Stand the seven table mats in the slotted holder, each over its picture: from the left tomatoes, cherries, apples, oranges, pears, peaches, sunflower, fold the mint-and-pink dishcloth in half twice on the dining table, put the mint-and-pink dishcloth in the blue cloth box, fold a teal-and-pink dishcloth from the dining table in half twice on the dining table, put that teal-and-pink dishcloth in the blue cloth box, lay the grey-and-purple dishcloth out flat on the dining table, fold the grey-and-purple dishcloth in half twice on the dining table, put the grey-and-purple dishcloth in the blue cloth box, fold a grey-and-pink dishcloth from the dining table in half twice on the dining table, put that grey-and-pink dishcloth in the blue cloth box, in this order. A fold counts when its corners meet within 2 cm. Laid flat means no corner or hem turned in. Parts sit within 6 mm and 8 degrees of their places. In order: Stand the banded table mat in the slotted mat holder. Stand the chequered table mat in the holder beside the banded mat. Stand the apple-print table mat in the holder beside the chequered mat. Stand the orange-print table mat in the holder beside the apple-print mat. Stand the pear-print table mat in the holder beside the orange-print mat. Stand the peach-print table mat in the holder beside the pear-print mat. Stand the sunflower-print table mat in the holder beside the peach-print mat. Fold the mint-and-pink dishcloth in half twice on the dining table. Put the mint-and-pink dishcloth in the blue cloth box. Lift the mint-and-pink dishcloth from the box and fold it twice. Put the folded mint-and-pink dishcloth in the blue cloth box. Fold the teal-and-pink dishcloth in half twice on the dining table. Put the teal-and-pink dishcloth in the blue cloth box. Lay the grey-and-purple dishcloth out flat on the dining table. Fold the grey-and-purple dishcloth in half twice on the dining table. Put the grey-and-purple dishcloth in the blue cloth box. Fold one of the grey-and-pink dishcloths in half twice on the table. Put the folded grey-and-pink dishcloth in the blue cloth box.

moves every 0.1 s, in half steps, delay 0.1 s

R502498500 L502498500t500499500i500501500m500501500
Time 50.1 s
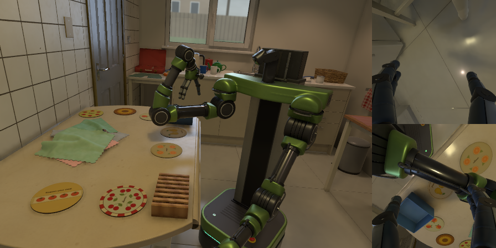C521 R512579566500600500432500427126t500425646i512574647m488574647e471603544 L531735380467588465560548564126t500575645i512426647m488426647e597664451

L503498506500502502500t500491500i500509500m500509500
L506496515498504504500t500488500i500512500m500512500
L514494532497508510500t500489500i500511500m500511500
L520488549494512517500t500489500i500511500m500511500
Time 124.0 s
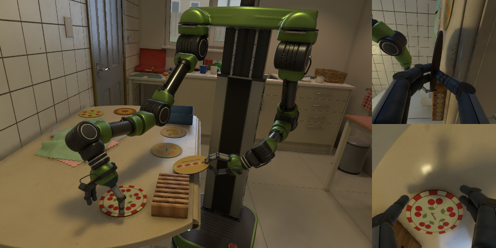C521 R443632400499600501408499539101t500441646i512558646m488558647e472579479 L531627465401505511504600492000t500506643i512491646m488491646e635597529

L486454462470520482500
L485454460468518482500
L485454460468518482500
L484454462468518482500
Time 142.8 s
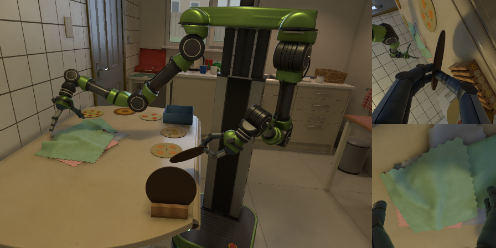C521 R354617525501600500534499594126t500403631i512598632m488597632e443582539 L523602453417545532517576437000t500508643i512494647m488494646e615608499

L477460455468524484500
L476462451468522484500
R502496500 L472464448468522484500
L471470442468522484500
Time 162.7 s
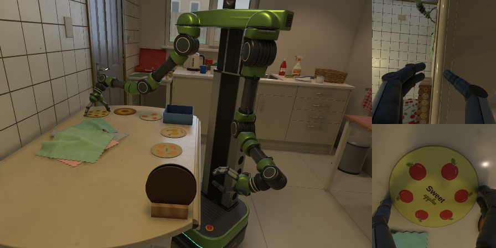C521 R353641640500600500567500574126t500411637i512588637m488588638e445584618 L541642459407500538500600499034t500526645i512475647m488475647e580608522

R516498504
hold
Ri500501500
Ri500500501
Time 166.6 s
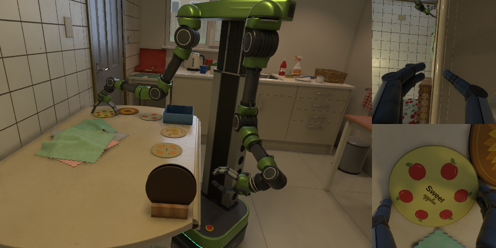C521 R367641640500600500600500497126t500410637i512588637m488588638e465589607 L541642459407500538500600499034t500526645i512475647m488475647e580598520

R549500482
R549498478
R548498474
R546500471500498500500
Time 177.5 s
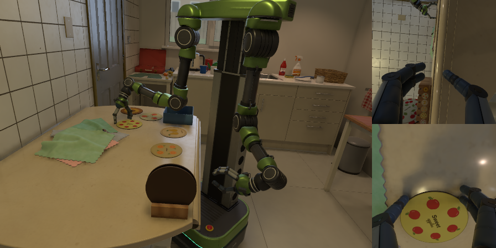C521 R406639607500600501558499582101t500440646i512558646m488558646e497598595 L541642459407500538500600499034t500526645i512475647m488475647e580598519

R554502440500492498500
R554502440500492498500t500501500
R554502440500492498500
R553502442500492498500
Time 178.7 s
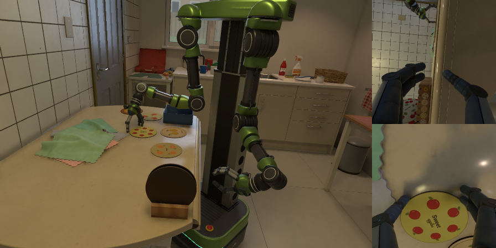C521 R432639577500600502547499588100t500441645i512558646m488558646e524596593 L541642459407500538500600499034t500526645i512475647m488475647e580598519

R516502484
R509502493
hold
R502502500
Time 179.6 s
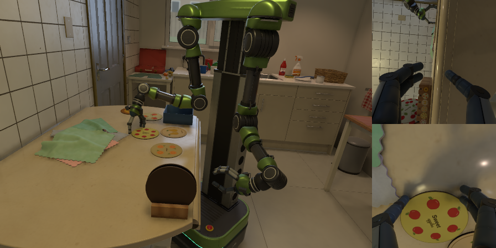C521 R433638575500600502546499589100t500441645i512558646m488558646e526596594 L541641459408501539500600498055t500537646i512465647m488465647e580598520

R497476506 L495450505482518502500t500522500i500477500m500477500
R495468509 L491434507476522501500
R492464513 L489428511473526503500
R489464521500502500500 L484430514471528503500
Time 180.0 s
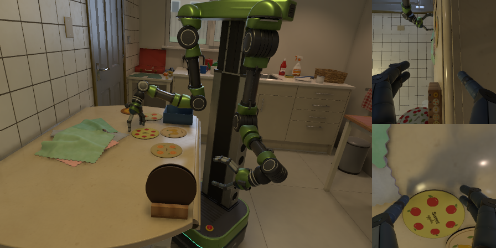C521 R432633577501600502546498589100t500441645i512558646m488558646e524596593 L540630461414507551498599484099t500558646i512442647m488443647e580598521

R484466532500504500500 L479438522469530502500t500501500
R475468555500510500500 L475448527469530502500
R466472580500514500500 L470456533469530502500
R460476598500518500500 L465464538471530505500
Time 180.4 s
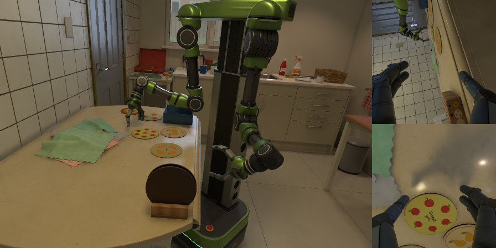C521 R428628584500600501551499586100t500441645i512558646m488558646e519597591 L536622465423515562494595469100t500559646i512442647m488442647e581598522

R459480606500518500500 L463472542471530505500
R457482608500518500500 L460478546471530503500
R457482608500520500500 L458480547469528502500
R457482608500520500500 L456482549469528502500
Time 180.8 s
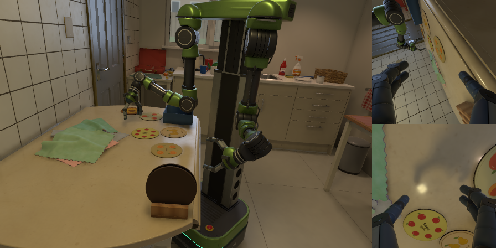C521 R420625605501600500561499579100t500441645i512558646m488558646e508598591 L528618474436528572484587453100t500559646i512442647m488442647e583598525

R459482606502520500500 L456486551469528504500
R459482606502518502500 L455488553469530502500
R459482606502520502500 L455488553469528502500
R459482606500520500500 L455488553469528502500
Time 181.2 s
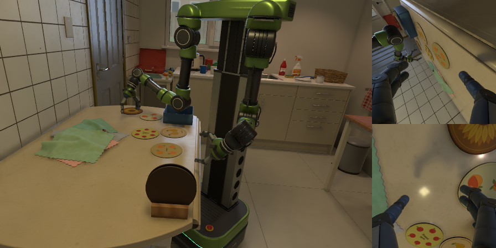C521 R413622621500600500569500573100t500441645i512558646m488558646e496598596 L521616482448539576475578442100t500559646i512442647m488442647e586597528

R459482606500520500500 L455488553471528503500
R459482606500520500500 L453488553471530503500
R459482606502520502500 L453488553471530503500
R457480606502518502500 L453490553469530504500
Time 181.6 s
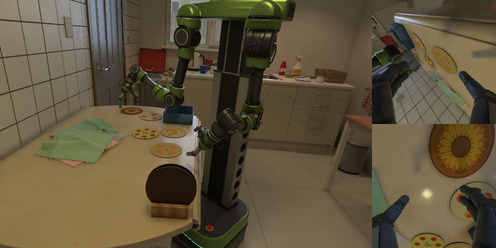C521 R406620639500600500577500564100t500441645i512558646m488558646e485596605 L513615491461552576463567435100t500559646i512442647m488442647e590597528

R459482604502518500500 L455490553469528504500
R462482596500518500500 L455488553469528504500
R468484585500516500500 L455488555471528503500
R476486564502512502500 L453490555471528503500
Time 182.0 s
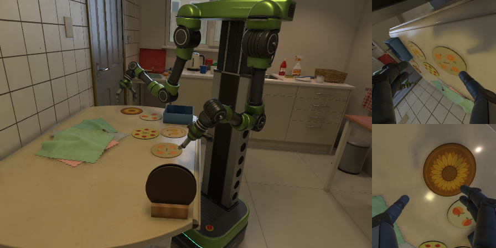C521 R399617656500600499583500555100t500441645i512558646m488558646e476592615 L506613500473565571451554431100t500559646i512442647m488442647e592597524

R485490542502508502500 L453492557471528503500
R493494521 L452494561469528502500
L450494564469530502500
L447498570469530502500
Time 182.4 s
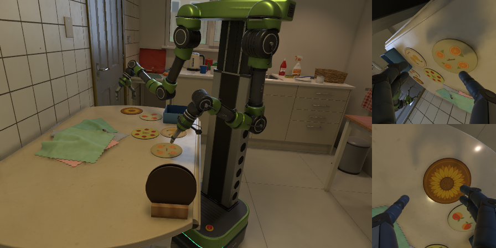C521 R397616661500600500585500552100t500441645i512558646m488558646e473590618 L497613510484577561438541432100t500559646i512442647m488442647e590598518

L442502576471530503500
L439508583471528503500
L437512589471528503500
L436518595473526503500
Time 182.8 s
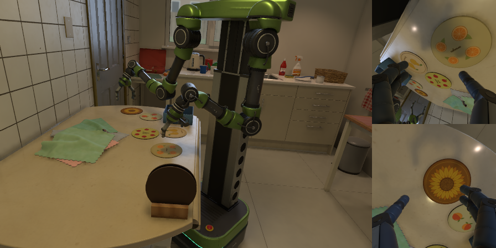C521 R397616662500600500585500552100t500441645i512558646m488558646e473590618 L487614524493587549427529438100t500559646i512442647m488442647e581599515

L436522597475524503500
L438524597477522503500
L438524597479522504500
L438524595479522504500
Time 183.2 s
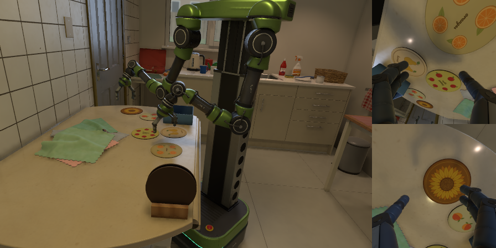C521 R397616662500600500585500552100t500441645i512558646m488558646e473590618 L476619540498593536418519446100t500559646i512442647m488442647e569598517

L438526597479522504500
L440526597477522503500
L440526597477522503500
L438526597477522503500
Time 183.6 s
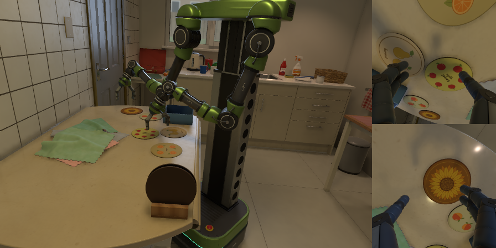C521 R397616662500600500585500552100t500441645i512558646m488558646e473590618 L465624557501597524411512455100t500559646i512442647m488442647e557595523

L438526597478522501500
L438526597478522501500
L440524595479520504500
L445522588481520504500
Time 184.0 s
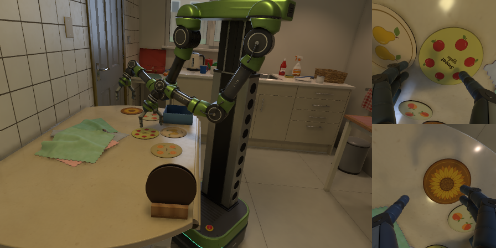C521 R397616662500600500585500552100t500441645i512558646m488558646e473590618 L454628573503599510406506466100t500559646i512442647m488442647e544589534

L452520577483518504500
L465514558488514503500
L477510540492508503500
L490504519496504502500
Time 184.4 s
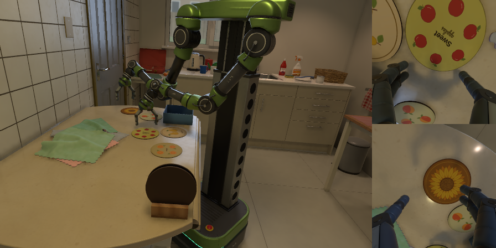C521 R397616662500600500585500552100t500441645i512558646m488558646e474590618 L446632584502600501403502474100t500559646i512442647m488442647e536582543

L497500508
hold
L502498500
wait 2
L502502500
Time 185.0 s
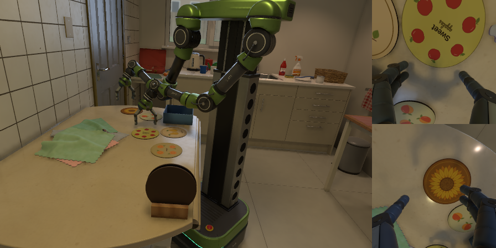C521 R397616662500600500585500552100t500441645i512558646m488558646e474590618 L446632585502600500403502475100t500559646i512442647m488442647e535581544

L502508498
L502516498
L502522498
L502526498500502502500
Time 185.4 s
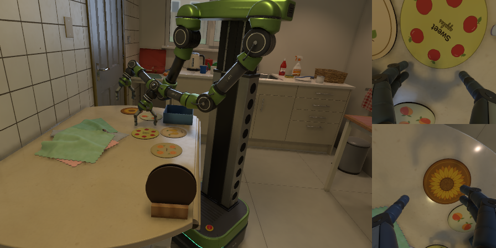C521 R397616662500600500585500552100t500441645i512558646m488558646e474590618 L446634585502600500403502475100t500559646i512442647m488442647e535581543

L502524498
L504518497
L505512495
L504508482
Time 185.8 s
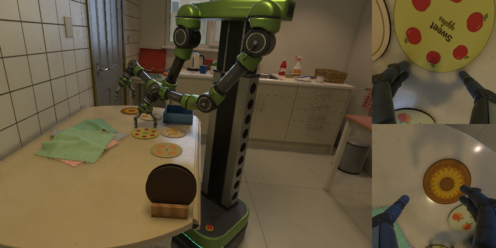C521 R397616662500600500585500552100t500441645i512558646m488558646e473590618 L446638584501600500403501476100t500559646i512442647m488442647e536582543

L506506470500502500500
L505502456500504500500
L507500446500506500500
L506500438500508500500
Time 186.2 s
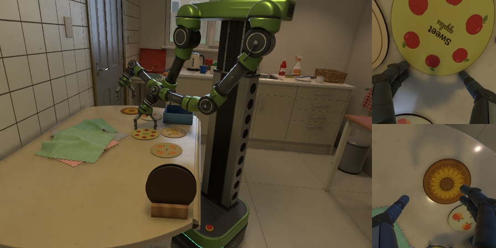C521 R397616662500600500585500552100t500441645i512558646m488558646e474590618 L446639578501600500402501478100t500559646i512442647m488442647e538585539

L504500438500508500500i500500499
L500500436500506500500
L496500435500504500500
L494500433
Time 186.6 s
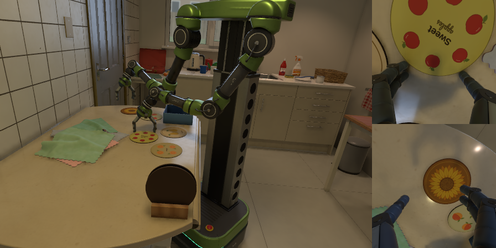C521 R397616662500600500585500552100t500441645i512558646m488558646e473590618 L446639568501600500402501482100t500559646i512442646m488442647e541588534

L490500430
L488500432
L486500430
L486500432
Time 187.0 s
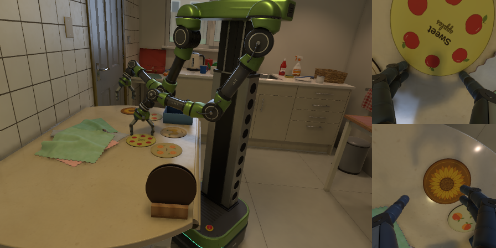C521 R397616662500600500585500552100t500441645i512558646m488558646e473590618 L444639556501600500402501482100t500559646i512442646m488442647e542589529

L486500430
L486500432
L488500432500498500500
L488500430500494500500
